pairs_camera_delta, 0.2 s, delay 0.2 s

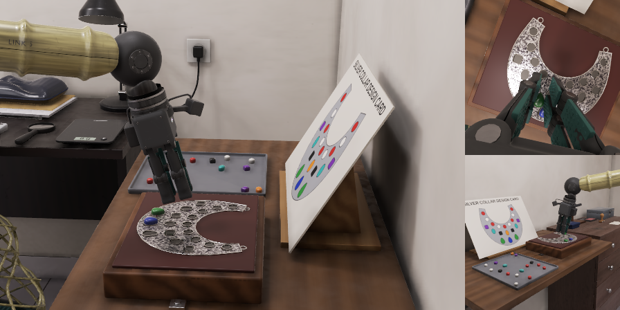R -98 56 1072, 25 90 35, 4 36 -93, 16. Base. Camera 1380, 1 -94 -35

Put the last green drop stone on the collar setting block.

position x=-24 y=+37 z=-48 rotation rx=-0.6 ry=+5.2 rz=+2.2 grip=-7 | base forward=+0 left=+0 turn_left=+0.0
